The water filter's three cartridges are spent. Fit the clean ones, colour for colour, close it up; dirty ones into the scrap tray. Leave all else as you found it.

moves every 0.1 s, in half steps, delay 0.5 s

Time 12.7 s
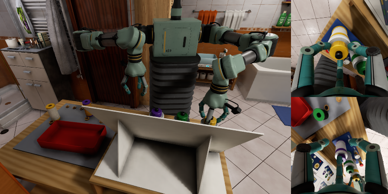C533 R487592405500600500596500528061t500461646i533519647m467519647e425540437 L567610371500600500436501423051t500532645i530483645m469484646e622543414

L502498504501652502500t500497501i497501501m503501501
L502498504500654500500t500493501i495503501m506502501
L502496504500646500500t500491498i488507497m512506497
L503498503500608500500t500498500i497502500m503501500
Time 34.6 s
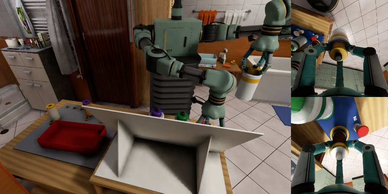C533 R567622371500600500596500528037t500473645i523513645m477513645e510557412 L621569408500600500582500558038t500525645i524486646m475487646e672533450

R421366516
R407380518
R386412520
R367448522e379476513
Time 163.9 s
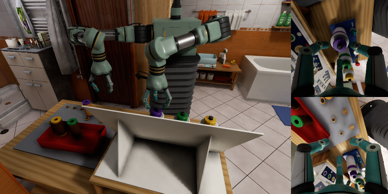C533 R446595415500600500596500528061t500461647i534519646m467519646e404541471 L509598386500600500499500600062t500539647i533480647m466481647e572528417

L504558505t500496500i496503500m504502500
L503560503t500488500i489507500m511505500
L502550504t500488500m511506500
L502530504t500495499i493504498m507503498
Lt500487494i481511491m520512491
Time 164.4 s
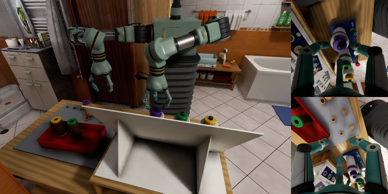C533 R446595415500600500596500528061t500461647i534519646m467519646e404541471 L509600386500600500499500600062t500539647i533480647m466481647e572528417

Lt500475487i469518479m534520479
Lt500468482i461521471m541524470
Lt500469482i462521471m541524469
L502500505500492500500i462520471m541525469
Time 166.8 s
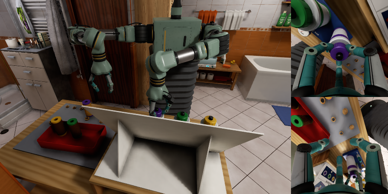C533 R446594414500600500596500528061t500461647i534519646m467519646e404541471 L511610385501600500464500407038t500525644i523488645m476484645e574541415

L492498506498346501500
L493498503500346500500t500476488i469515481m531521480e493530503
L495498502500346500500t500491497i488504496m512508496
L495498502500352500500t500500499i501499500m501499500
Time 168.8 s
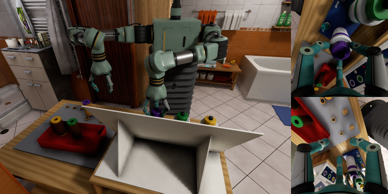C533 R446595415500600500596500528061t500461647i534519646m467519646e404541471 L509610386500600500572500430058t500537646i532481647m468482647e574545415

L502498504500654500500
L502496504501654502500
L502498504501654502500e495498502
L503498503501654502500
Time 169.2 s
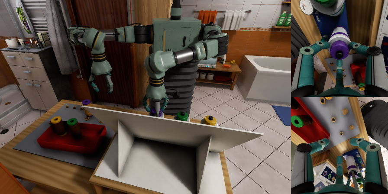C533 R446595415500600500596500528061t500461647i534519646m467519646e404541471 L510610386500600500496500400058t500537646i532481647m468482647e574542415

L503498503500654500500
L503498503500652500500
L503496503500654500500
L502496504500654500500
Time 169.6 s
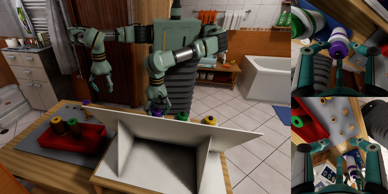C533 R446595415500600500596500528061t500461647i534519646m467519646e404541471 L509610386501600500423500436058t500537646i532481647m468482647e573539415

L503496503500654500500
L503498503501654502500t500496500i496502500m504502500
L503498503501652502500t500490500i496503500
L503498503501646502500t500495500i496503500m504502500
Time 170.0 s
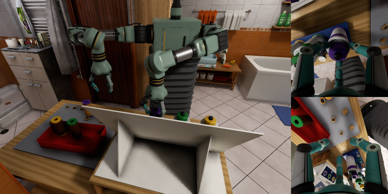C533 R446595415500600500596500528061t500461647i534519646m467519646e404541471 L510610386500600500401500514058t500537646i532481647m468482647e573538415

L503496503500606500500t500495500i496503500m501501500
L502496504500562500500t500497500i496502500m501500500
Lt500497499i496502499m505502499
Lt500485495i481510492m520511492
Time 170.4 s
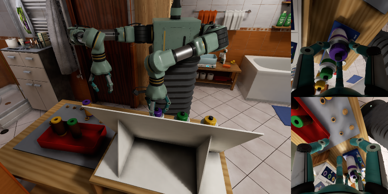C533 R446595415500600500596500528061t500461647i534519646m467519646e404541471 L509610386500600500445500583054t500535646i530482647m469483647e572536416

Lt500473487i468518480m535520480
Lt500468482i463521473m541524471
L503496503500492500500t500473486i469518479m537521477
L503496503500454500500t500477488i472516483m534519481
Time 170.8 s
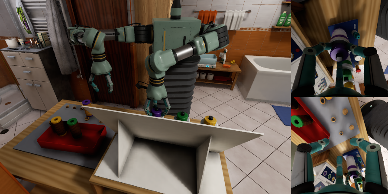C533 R446595415500600500596500528061t500461647i534519646m467519646e404541471 L510610386500600500497500600045t500528646i526485647m471484647e572535416

L503496503498408501500t500479490i475514485m531518483
L503496503498374501500t500480490i475512486m529518484e499516498
L503496503500356500500t500481491i476511487m527517485
L502496504500350500500t500482492i476511488m526518486
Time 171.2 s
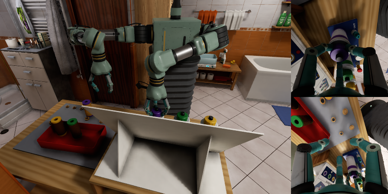C533 R446595415500600500596500528061t500461647i534519646m467519646e404541471 L509610386500600500499500600037t500524645i521488645m473485646e572535416

L502496505500346500500i476510488m525518486
L503496507500346500500
L503496507500346500500
L501496508500346500500
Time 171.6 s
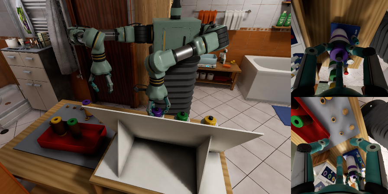C533 R446595415500600500596500528061t500461647i534519646m467519646e404541471 L509610386500600500453500588038t500524645i523488645m474484646e572536416

L502496510500346500500
L500496511500346500500
L500496511500346500500i474509487m524519486
L499496512500346500500e494522501
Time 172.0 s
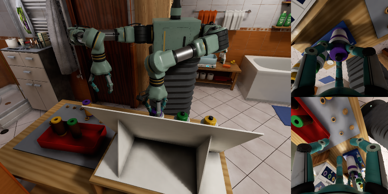C533 R446595414500600500596500528061t500461647i534519646m467519646e404541471 L510610385500600500403500525038t500524645i523488645m474484646e573537415

L499496512501346502500t500482492i474508487m523519487
L497496512501348502500
L495496513501348502500
L494496511500348500500t500482492i474507488m522519488
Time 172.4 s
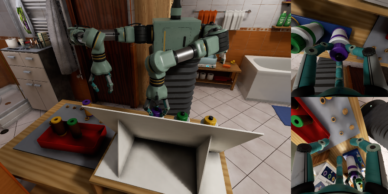C533 R446595414500600500596500528061t500461647i534519646m467519646e404541471 L510610385500600499417500445038t500525645i524489645m475484646e573539415

L494496511501346502500
L493496510501346502500
L493496508501348502500
L492496506501348502500
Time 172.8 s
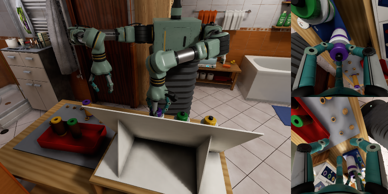C533 R446595414500600500596500528061t500461647i534519646m467519646e404541471 L511610385500600500485500401038t500525646i524489645m475484646e574541415

Re501502493 L492496506500348500500t500485494i480504492m517513492e492528501
L493496503500346500500t500495498i493501498m506504498
L493496503498354501500t500501500i501499500m500499500
L495496502498392501500t500501500i502498500m499498500
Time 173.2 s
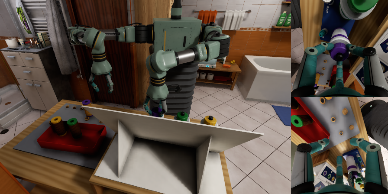C533 R446594415500600500596500528061t500461647i534519646m467519646e404541471 L511610386500600500564500423038t500526646i523489645m474486646e575544414

Lt500501500i503497500m498497500
Lt500501499i503497500m496497500
L503498503501500502500t500505499i507495500m495497500
L503498503501544502500t500506499i506495501m497498500
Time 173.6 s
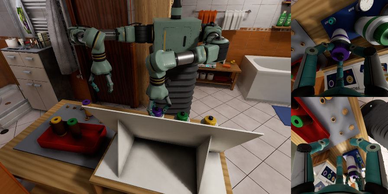C533 R446594415500600500596500528061t500461647i534519646m467519646e404541471 L510610386501600501600500495040t500529646i523490645m473487646e574547415

L503498503501590502500t500505500i504495501
L503496503500626500500t500502500i502497501m499499500
L503496503500644500500
L503496503500650500500t500499500
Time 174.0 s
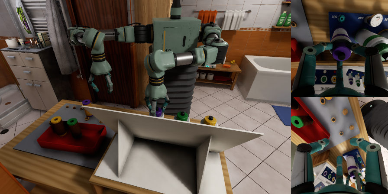C533 R445595415500600500596500528061t500461647i534519646m467519646e404541471 L509610386500600500595500531048t500533647i527487645m471484646e574549415

L503496503500652500500
L503498503500654500500
L503496503501654502500
L502498504501654502500
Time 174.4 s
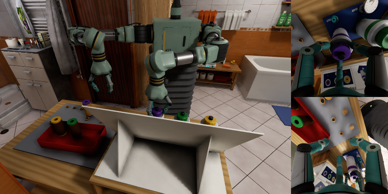C533 R446595415500600500596500528061t500461647i534519646m467519646e404541471 L509610386500600500599500485058t500538646i532482646m468482646e574548414

L502496504501654502500
L502498504500654500500
L503496503500652500500
L503498503500652500500e488496503
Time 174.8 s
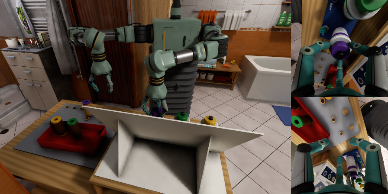C533 R446595415500600500596500528061t500461647i534519646m467519646e404541471 L510610386500600500556500417058t500537646i532482647m468482646e574544415

L503496503500654500500
L502498504501654502500
L502496504501654502500
L503496503501654502500
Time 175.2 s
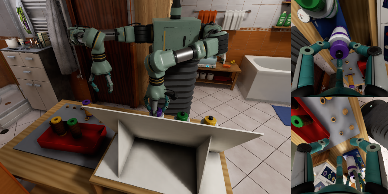C533 R446595415500600500596500528061t500461647i534519646m467519646e404541471 L509610386500600500475501403058t500537646i532482647m468482646e573541415

L503496503500654500500
L503498503500654500500
L502498504500654500500
L503498503500652500500
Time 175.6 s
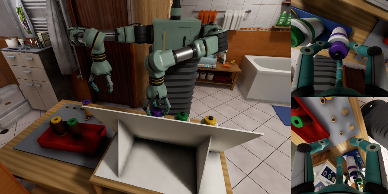C533 R446595415500600500596500528061t500461647i534519646m467519646e404542471 L509610386501600500412501453058t500537646i532482647m468482646e573539415

L503496503501652502500t500497500i496502500m503502500
L503496503501654502500t500490500m509505500
L503498503501646502500i496502500
L503498501500608500500t500496500i496502500m500499500
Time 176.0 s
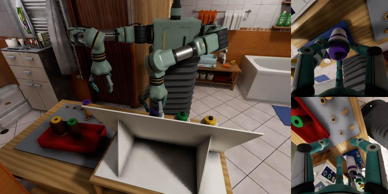C533 R446595415500600500596500528061t500461647i534519646m467519646e404542471 L510610386501600500406501535058t500537646i532482647m468482646e573537416

L501498502500562500500t500498501i496502500
Lt500501501i498501500m501500500
L502498504500500500500t500486495i483509493m520512492
L503496503500456500500t500473486i469518480m537521479
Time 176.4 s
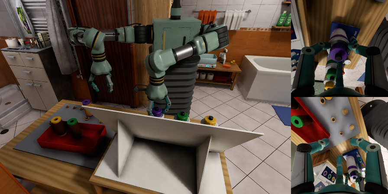C533 R446595415500600500596500528061t500461647i534519646m467519646e404542471 L510610386500600500463500593049t500531646i529483647m471484647e572535416

L503496503500410500500t500466480i462522471m544525468
L502494504500374500500t500471484i467518477m539524473e496514500
L502494504498356501500t500473486i468515480m535524476
L502494505498348501500t500475487i468513481m533524478
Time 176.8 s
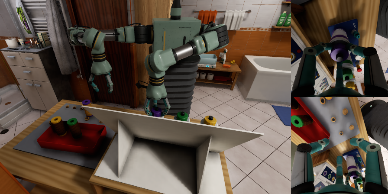C533 R446595415500600500596500528061t500461647i534519646m467519646e404542471 L509610386500600500498500600045t500529647i525485646m471483647e572535416

L502494505498346501500t500476488i469512482m531524479
L502494505500346500500t500477489i470511483m531524480
L501494508500346500500m530524480
L501494508500346500500
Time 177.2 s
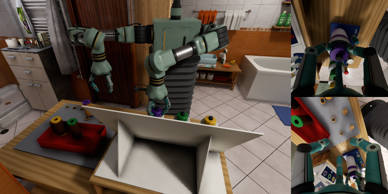C533 R446595415500600500596500528061t500461647i534519646m467519646e404542471 L510610386500600500454500589038t500525645i523490645m476483646e572535416

L500494511500346500500
L500494511500346500500t500478489i470510483m529524481e496520500
L499494512500346500500i469510483
L499494512500346500500m528525481
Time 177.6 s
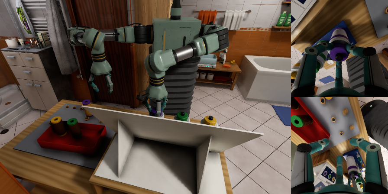C533 R446595414500600500596500528061t500461647i534519646m467519646e404542471 L510610385500600500403500525038t500525645i523489645m475483646e573537415

L497494512500348500500t500477489m529525480
L497494512500348500500
L494494511500348500500i468509482
L494494511498346501500
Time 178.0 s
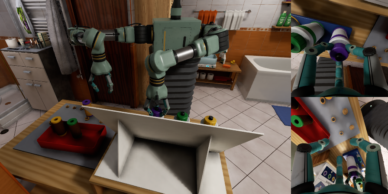C533 R446595414500600500596500528061t500461647i534519646m467519646e404542471 L510610385501600500417500445038t500525645i524489645m476483646e573538415

L493494510498346501500
L493494510498346501500m528525480
L493494508501348502500i468508483
L492494506501348502500e494526501
